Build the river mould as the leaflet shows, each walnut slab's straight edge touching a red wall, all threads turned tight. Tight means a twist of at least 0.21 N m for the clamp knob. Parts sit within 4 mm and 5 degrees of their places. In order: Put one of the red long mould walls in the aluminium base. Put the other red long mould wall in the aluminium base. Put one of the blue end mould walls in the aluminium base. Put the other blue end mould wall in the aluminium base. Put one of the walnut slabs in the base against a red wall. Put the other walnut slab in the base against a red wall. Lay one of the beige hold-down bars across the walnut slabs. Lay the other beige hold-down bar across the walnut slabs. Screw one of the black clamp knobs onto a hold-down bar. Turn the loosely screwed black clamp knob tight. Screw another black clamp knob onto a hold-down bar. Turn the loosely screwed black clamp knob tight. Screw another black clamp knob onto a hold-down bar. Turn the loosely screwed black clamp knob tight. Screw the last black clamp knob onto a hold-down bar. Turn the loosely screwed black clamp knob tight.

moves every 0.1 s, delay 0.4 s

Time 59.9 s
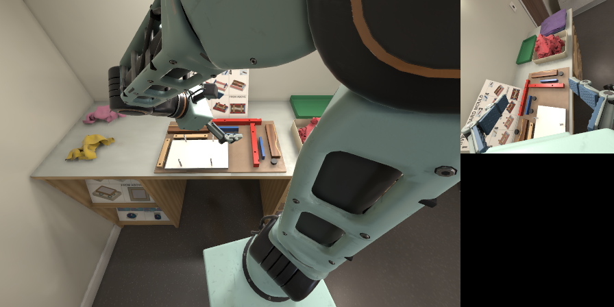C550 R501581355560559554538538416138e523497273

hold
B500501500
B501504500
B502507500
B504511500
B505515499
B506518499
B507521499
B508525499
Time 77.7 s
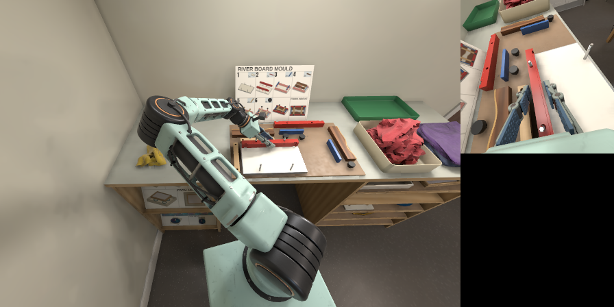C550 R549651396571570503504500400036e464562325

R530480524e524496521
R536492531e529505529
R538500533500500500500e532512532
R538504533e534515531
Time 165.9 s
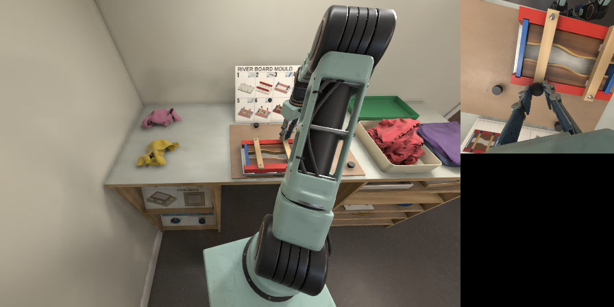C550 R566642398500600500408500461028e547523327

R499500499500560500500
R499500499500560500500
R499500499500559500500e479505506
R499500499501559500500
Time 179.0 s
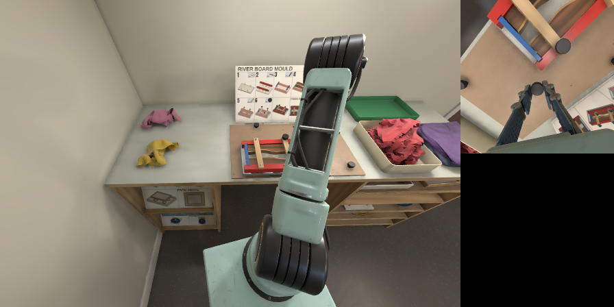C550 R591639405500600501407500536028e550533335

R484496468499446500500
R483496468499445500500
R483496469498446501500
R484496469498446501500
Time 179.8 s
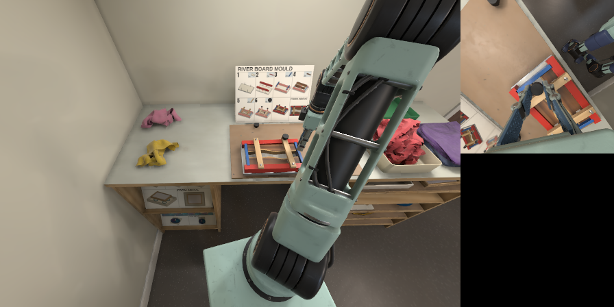C550 R576635376500600500473500404028e551512310

R495513490499482501500
R498510497499493501500
hold
R500500500
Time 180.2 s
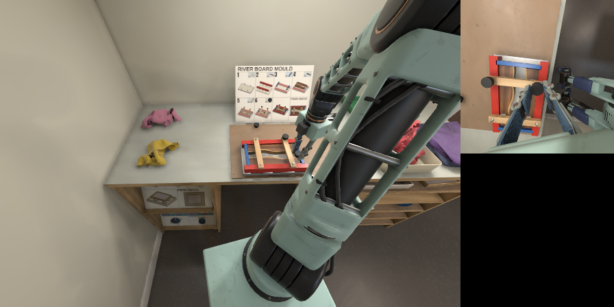C550 R571633364501600501541500409028e550506299

hold
hold
hold
R499502500500491500500
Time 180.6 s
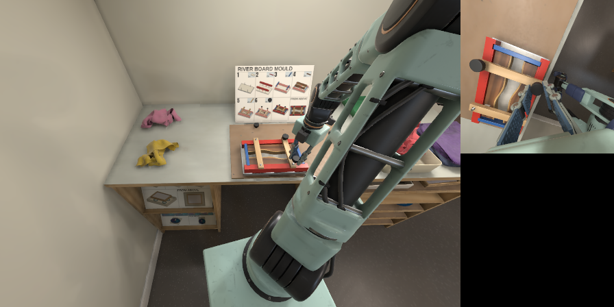C550 R568637360500600500563500422028e551506299

R498504500500483500500
R498505500500480500500
R499505500500481500500
R499507500500488500500
R500508500
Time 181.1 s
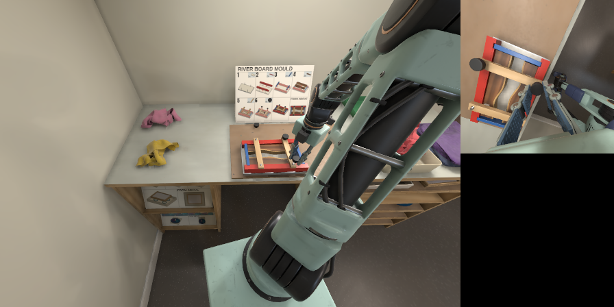C550 R569637360500600500564500423028e552506299

R500506500501499500500
hold
hold
R499503501500525501500
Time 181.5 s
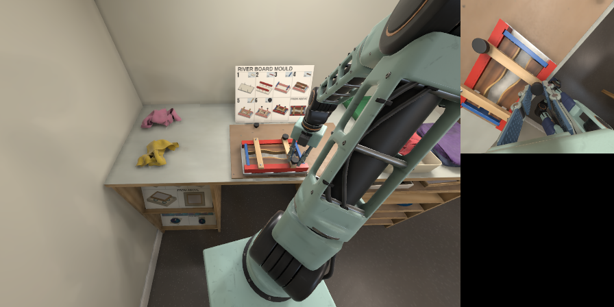C550 R568639360500600500583500444028e554508300

R499503501500550501500
R499503501500559500500
R499503501500559500500
R499503500501559500500
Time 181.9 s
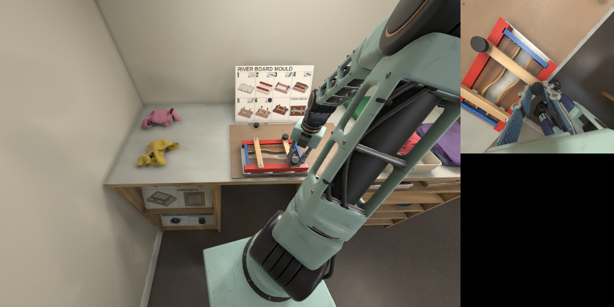C550 R568641360500600500584500446028e554508300

R499503500501560500500
R499503500500561500500
R499503500500560501500
R499503500501560500500
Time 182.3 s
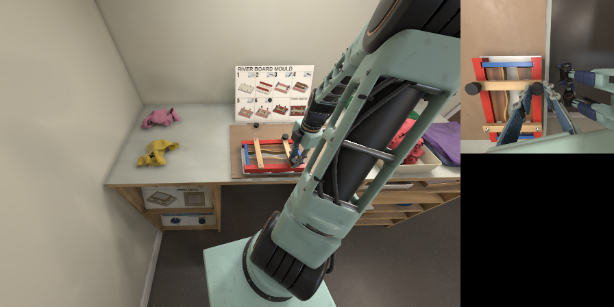C550 R568641360500600500519500402028e549507303

R499503500500561500500
R499503500500561500500
R499502500500560500500
R499502500500559500500
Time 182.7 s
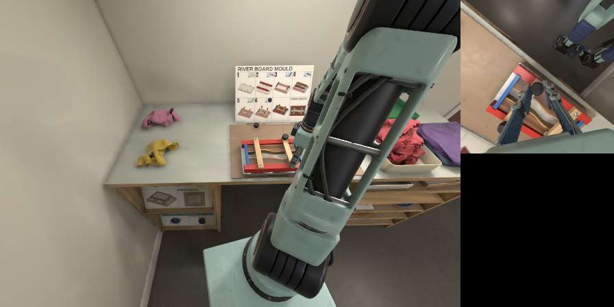C550 R568641360500600500435500424028e544507305

R499502500500559500500e485502508
R499502500501560500500
R499502500501560500500
R499502500500561500500
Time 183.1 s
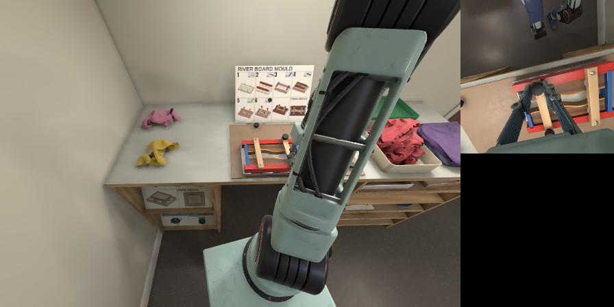C550 R568641360500600500400500505028e539507307

R499502500500560501500
R499502500501559500500
R499502500501560500500
R499502500501560500500
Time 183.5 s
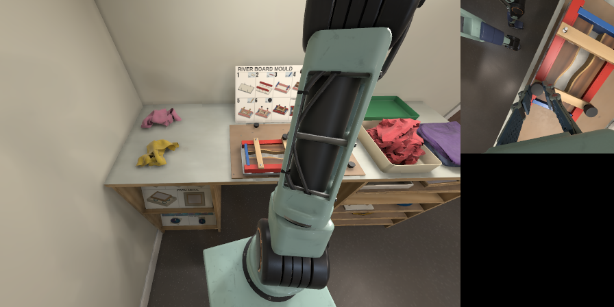C550 R568641360500600500441500581028e533508310

R499502500501560500500
R499502500500559500500
R499502500500560500500
R499502500500560500500
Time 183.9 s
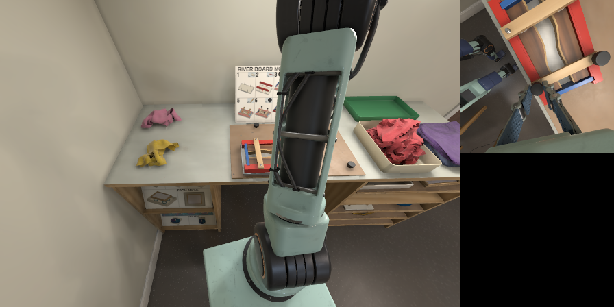C550 R568641360500600500526500596028e527510313

R499502500500559500500
R499502500500559499500
R499501500500556499500
R499501500500535500500
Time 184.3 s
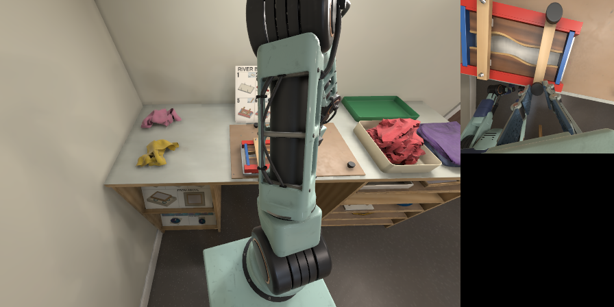C550 R568641360500600500592500539028e519513317

hold
hold
hold
R499501500500500499510
